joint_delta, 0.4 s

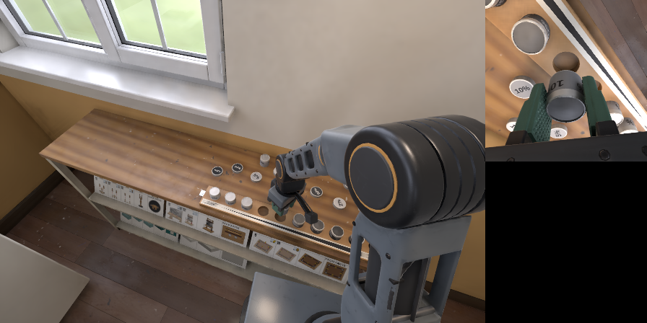R joints -26 20 126 0 33 -28, 382 155 91, 0 0 -100, -81 58 0, 35. Torso joints 455. Base. Camera 14 186 718, 62 16 -77, 25 -97 0

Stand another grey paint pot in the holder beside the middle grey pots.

R501557501499442500489
